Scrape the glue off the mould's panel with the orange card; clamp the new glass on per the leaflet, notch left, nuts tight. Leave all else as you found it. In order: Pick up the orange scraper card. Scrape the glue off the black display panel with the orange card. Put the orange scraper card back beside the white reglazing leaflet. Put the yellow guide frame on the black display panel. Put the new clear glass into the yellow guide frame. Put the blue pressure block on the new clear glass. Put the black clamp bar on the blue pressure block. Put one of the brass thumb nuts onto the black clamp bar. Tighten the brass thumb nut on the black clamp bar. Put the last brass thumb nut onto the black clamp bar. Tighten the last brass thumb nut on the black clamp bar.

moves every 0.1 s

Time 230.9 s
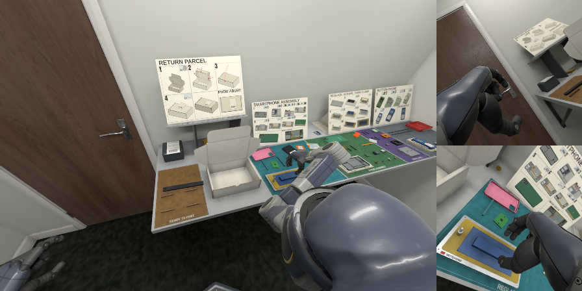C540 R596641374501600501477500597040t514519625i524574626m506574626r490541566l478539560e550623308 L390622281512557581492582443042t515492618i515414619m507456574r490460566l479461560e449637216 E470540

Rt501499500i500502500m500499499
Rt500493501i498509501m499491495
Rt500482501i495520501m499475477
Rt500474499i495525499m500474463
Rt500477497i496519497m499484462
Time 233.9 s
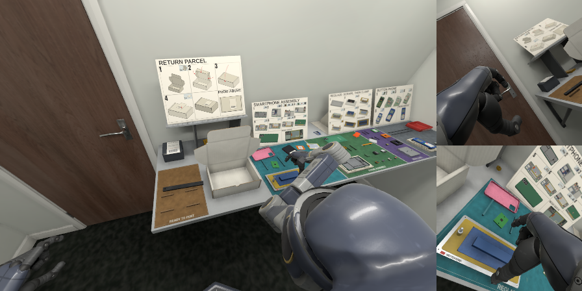C540 R595641374501600501477499597071t515488623i516605624m506544574r490541566l478539560e550623308 L390622281512557581492582443042t515492618i515414619m507456574r490460566l479461560e449637216 E470540

R470492495499500501500t499517500i499481497
R459486489t500514497i500485494
R455482484t500509492i501487483
R452482481502500498500t501511484i501489486
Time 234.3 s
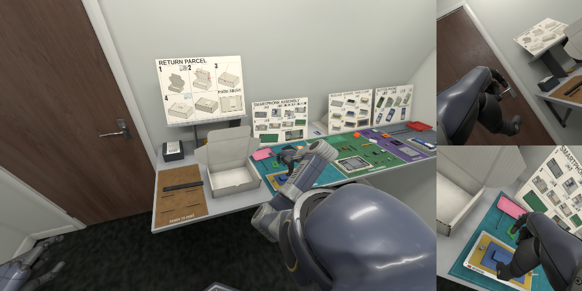C540 R577635369501600501477500597038t515508618i516579612m506544574r490541566l479539560e543628303 L390622281512557581492582443042t515492618i515414619m507456574r490460566l479461560e449637216 E470540

R451483480504500495500t501510486i501490491
R450485481505500493500t501512491i500497498
R450487482505501491500t500504497i500496500
R449489484505501490500t500504499
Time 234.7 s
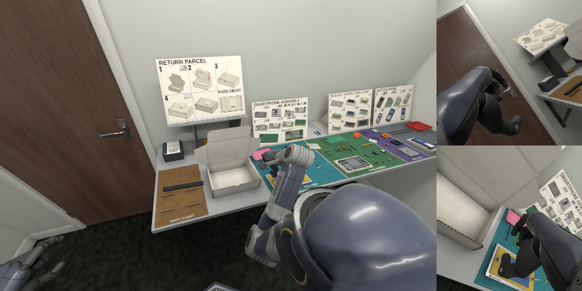C540 R556629362514599508478495597023t516520607i517572607m506544574r490541566l479539560e535634288 L390622281512557581492582443042t515492618i515414619m507456574r490460566l479461560e449637216 E470540

R448492485505501491500t500500499
R447495487504501491500t501506499i501494498m500500497r500500498l500501498
R447497489503500491500t500499500i500499500m499500500r500499500l501500500
R447499491503500491500t500504500i501496499m500500499r500500499l501500499
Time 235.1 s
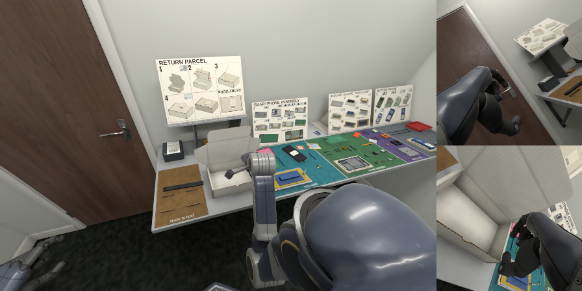C540 R533627357528595514477492597019t517522606i517569607m506544573r490540565l479539559e534637276 L390622281512557581492582443042t515492618i515414619m507456574r490460566l479461560e450637217 E470540

R447503493502501491500t500500501i499503501m500500501r500500502l500500501
R447506495501501492500m500500501r500500501
R447507496501501492500l500500501
R447510498501501492500
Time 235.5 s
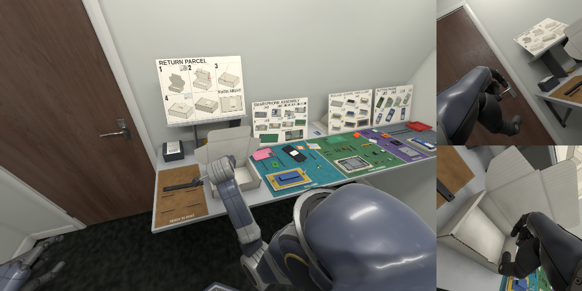C540 R509630355540590515478493597019t517523607i517571608m506544574r490540566l479539560e532636277 L390622281512557581492582443042t515492618i515414619m507456574r490460566l479461560e450637216 E470540

R448512500501500492500
R451514502500500493500
R453515503500500493500
R455516504500501494500
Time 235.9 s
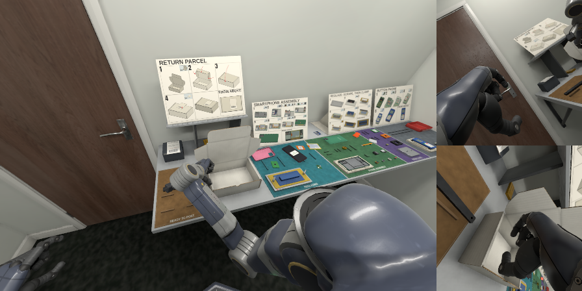C540 R488636357551585516478495597019t517523607i517571608m506544574r490540566l479539560e523634283 L390622281512557581492582443042t515492618i515414619m507456574r490460566l479461560e450637216 E470540

R457518504500501494500
R458519505500500495500
R458520507500500495500
R457522508499500495500
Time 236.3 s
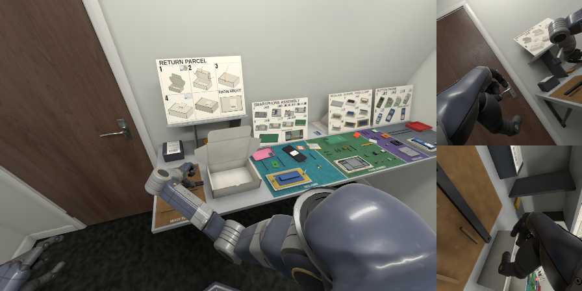C540 R469644359559580514479498598019t517523607i517571608m506544574r490540566l479539560e512628289 L390622281512557581492582443042t515492618i515414619m507456574r490460566l479461560e450637216 E470540

R458523509499500495500
R466520508499500496500
R476515506500500498500
R488508503
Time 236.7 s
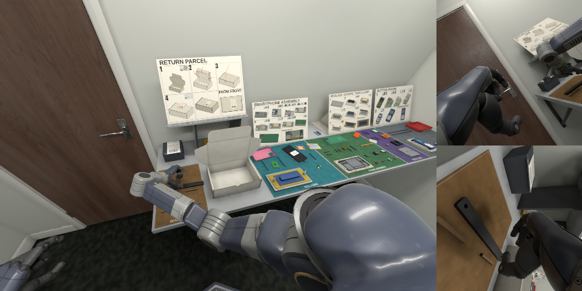C540 R456652363564576513480500598019t517523607i517571608m506544574r490540566l479539560e500619294 L390622281512557581492582443042t515492618i515414619m507456574r490460566l479461560e450637216 E470540

hold
R502500499
hold
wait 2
R502500500
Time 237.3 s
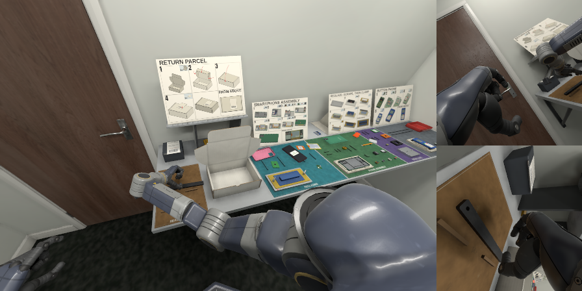C540 R455652363563577514479499598019t517523607i517571608m506544574r490540566l479539560e499619294 L390622281512557581492582443042t515492618i515414619m507456574r490460566l479461560e450637216 E470540

R503500501
hold
hold
R501500499
hold
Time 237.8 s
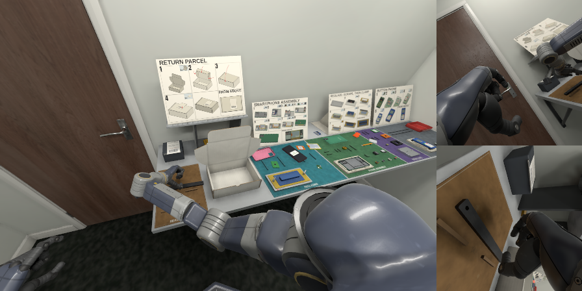C540 R456653363563577514479499598019t517523607i517571608m506544574r490540566l479539560e499619294 L390622281512557581492582443042t515492618i515414619m507456574r490460566l479461560e450637216 E470540

R501506500
R502518501
R502525501
R502524500
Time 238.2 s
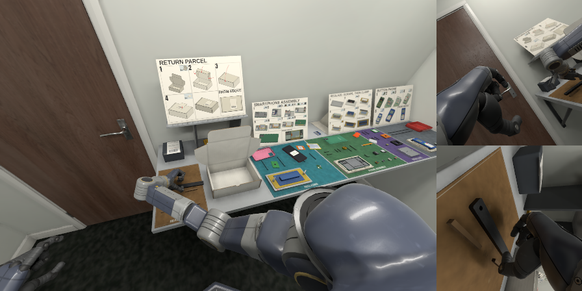C540 R456661363563576513479500598019t517523607i517571608m506544574r490540566l479539560e499619294 L390622281512557581492582443042t515492618i515414619m507456574r490460566l479461560e450637216 E470540

R502519499
R501514499
R501509500
hold
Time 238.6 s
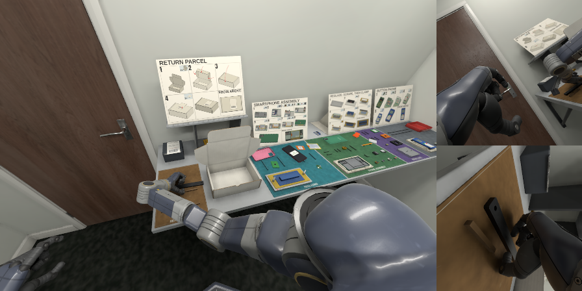C540 R456665364563577514479499598019t515523606i517571607m506544574r490540566l479539560e499619294 L390622281512557581492582443042t515492618i515414619m507456574r490460566l479461560e450637217 E470540

R502504500499500500500
Rt502499500
Ri500501501
Rt502508500i501492501
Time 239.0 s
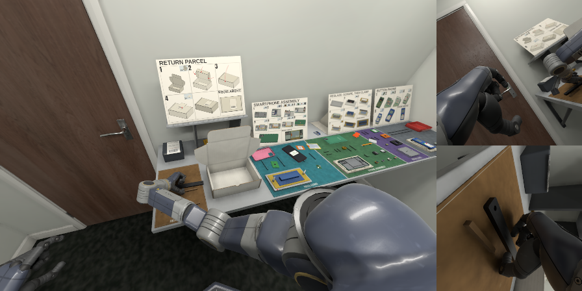C540 R456665364563577514479499598019t516522606i517570607m506544574r490540566l479539560e499619295 L390622281512557581492582443042t515492618i515414619m507456574r490460566l479461560e450637217 E470540

Ri500497500
Rt501505499i500496499m500500498r500500498l500500498
Rt501505498i501492497m500500497r500500497l501500497
Rt501506498i501491497m500500497r500500497
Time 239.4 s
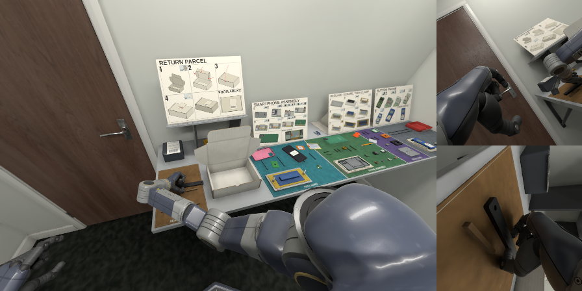C540 R456666364563577514479499598009t516530605i518565606m506544572r490540564l479539557e499619294 L390622281512557581492582443042t515492618i515414619m507456574r490460566l479461560e450637217 E470540

Ri501492498m500500497r500500497l501501497
Rt502506498i501493498m500500497r500500497
R502503498m500500497r500500497l500500498
Rt502506498i501492498m500500497r500500497l500500498
R502501498m500500497l500500498
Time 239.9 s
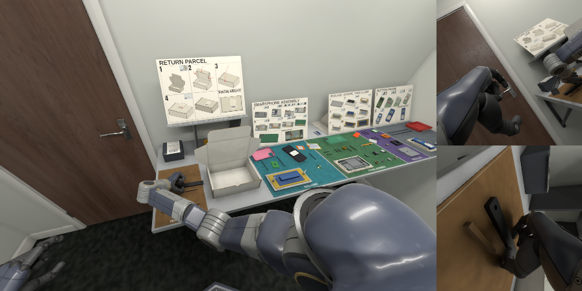C540 R456666364563577514479499598008t517531605i518565606m506544567r490540560l479540554e499619294 L390622281512557581492582443042t515492618i515414619m507456574r490460566l479461560e450637217 E470540

R502497498t502507498m500500497r500501498l500501498
R502491498i502491497m500500497r500501498l500501498
R502484499i501493498m500501498
R501478499t500504498i501496499m500501498r499501499l500501499
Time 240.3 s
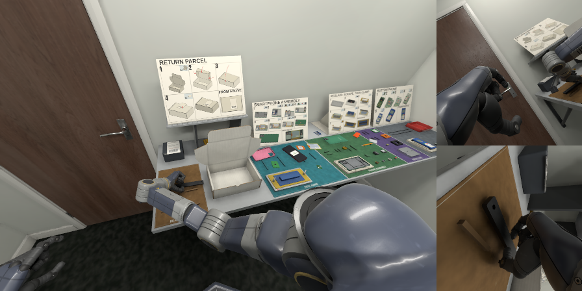C540 R456662363563577513479500598008t518531606i518564607m506544564r491541557l479541552e500619294 L390622281512557581492582443042t515492618i515414619m507456574r490460566l479461560e450637216 E470540

R501473499i500496499
R501477500t500505498i501495498r499501499
R501488500i501494498r500502499
Rt500507497i501493497
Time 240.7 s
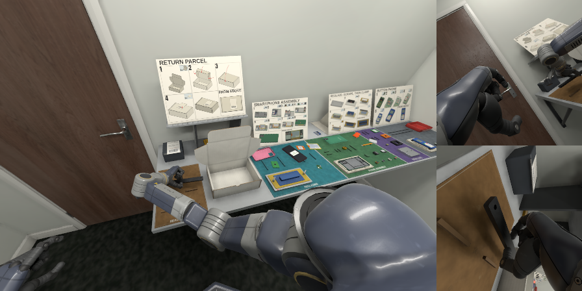C540 R456654363563577513479500598008t518531606i518564607m506545563r490542556l478542551e499619294 L390622281512557581492582443042t515492618i515414619m507456574r490460566l479461560e450637216 E470540

Rt500508496
Rt500509496i501492496
R502494497
R504484493t500510496i502491496
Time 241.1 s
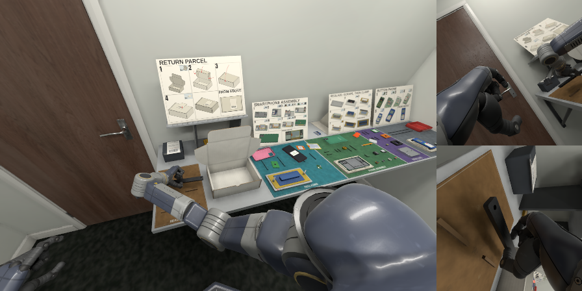C540 R456653363563577513480500598008t518531606i518564607m506545563r490543556l478542551e499619294 L390622281512557581492582443042t515492618i515414619m507456574r490460566l479461560e450637216 E470540

R507475489
R512469487501501500500
R519466487
R528467488
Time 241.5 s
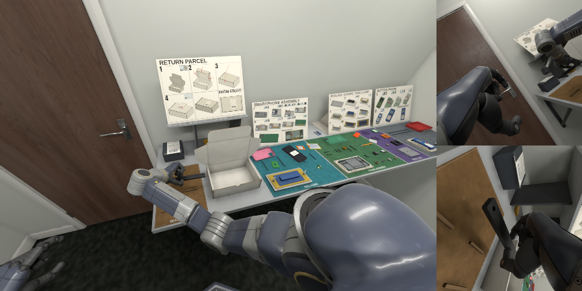C540 R461640358563577514480499598008t517531606i518564608m506545563r490543556l478542551e502622293 L390622281512557581492582443042t515492618i515414619m507456574r490460566l479461560e450637216 E470540

R537471490500501500500
R544476493e520514492
R548481496500500500500
R551486498
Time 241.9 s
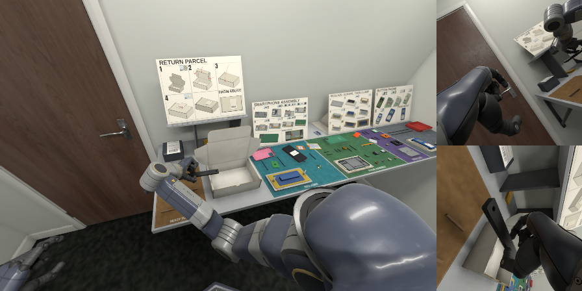C540 R479630355562577514480499598008t517531606i518564608m506545563r490543556l478542551e511628289 L390622281512557581492582443042t515492618i515414619m507456574r490460566l479461560e450637216 E470540

R552491500
R552494502500500500500
R551497503
R551499504
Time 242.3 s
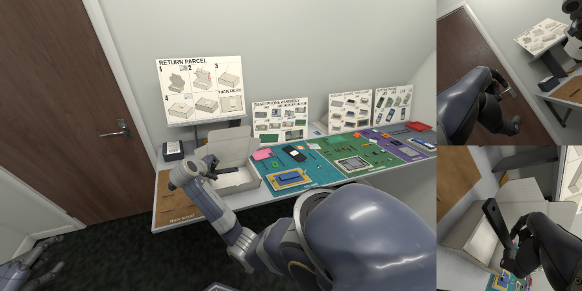C540 R501627355562578514480499598008t517531606i518564608m506545563r490543556l478542551e523633284 L390622281512557581492582443042t515492618i515414619m507456574r490460566l479461560e450637216 E470540

R551501505500499499500
R551502506
R551503506500499500500
R551505507
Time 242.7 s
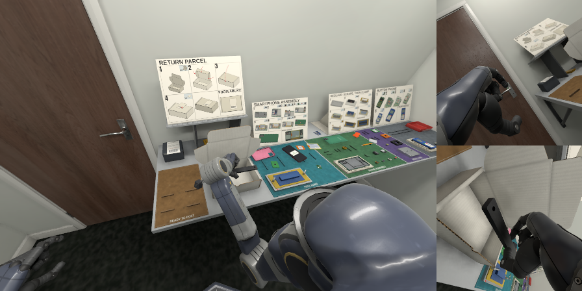C540 R523628358562577514478499598008t517531606i518564608m506545563r490543556l478542551e532636277 L390622281512557581492582443042t515492618i515414619m507456574r490460566l479461560e450637216 E470540

R551506507
R550506508500499500500
R549507508
R549508509
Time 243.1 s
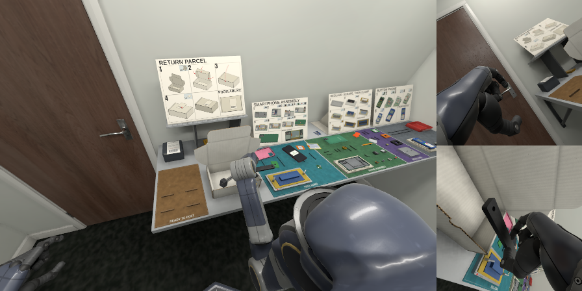C540 R545631362561578515477499597008t517531606i518564608m506545563r490543556l478542551e537637271 L390622281512557581492582443042t515492618i515414619m507456574r490460566l479461560e449637216 E470540

R549509509500499499500
R549510509
R547510509500499500500
R544509509
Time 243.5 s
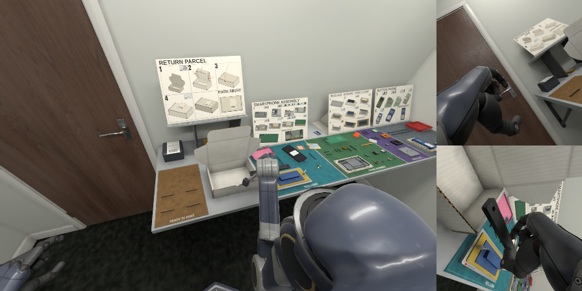C540 R566636366562577515476500597008t517531606i518564608m506545563r490543556l478542551e537637271 L390622281512557581492582443042t515492618i515414619m507456574r490460566l479461560e449637216 E470540

R541509509500499500500
R540509509
R541510510500499499500
R542511511500498499500
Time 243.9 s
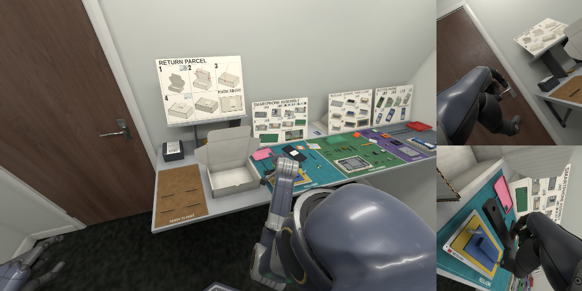C540 R584640371562577515475501597008t517531606i518564608m506545563r490543556l478542551e537637277 L390622281512557581492582443042t515492618i515414619m507456574r490460566l479461560e449637216 E470540

R538512509499498499500
R529510506499498499500
R517507503499498499500
R507502501
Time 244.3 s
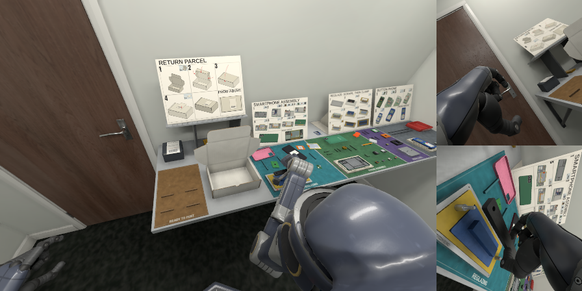C540 R597645374562577516472503596008t517531606i518564608m506545563r490543556l478542551e538635283 L390622281512557581492582443042t515492618i515414619m507456574r490460566l479461560e449637216 E470540

hold
hold
hold
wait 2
R499499498
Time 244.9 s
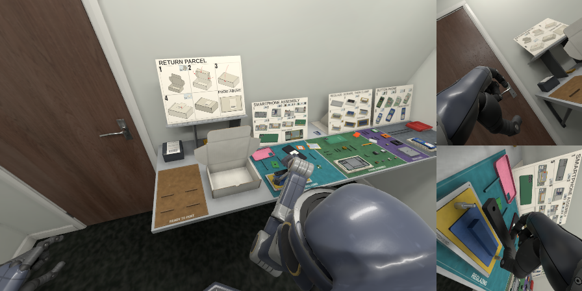C540 R598645374562577516472503596008t517531606i518564608m506545563r490543556l478542551e539635284 L390622281512557581492582443042t515492618i515414619m507456574r490460566l479461560e449637216 E470540

R498499498
hold
hold
hold
R500509499501502502500
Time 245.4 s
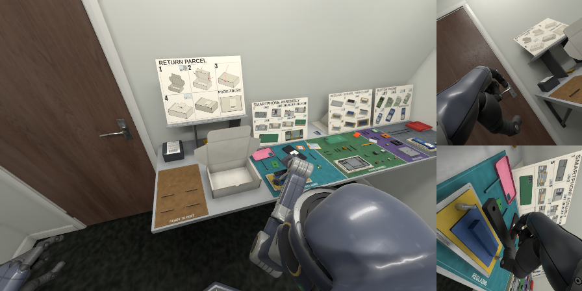C540 R597645374562577516472503596008t517531606i518564608m506545563r490543556l478542551e539635283 L390622281512557581492582443042t515492618i515414619m507456574r490460566l479461560e449637216 E470540

R500518498501503502500
R500514498501502501500
hold
hold
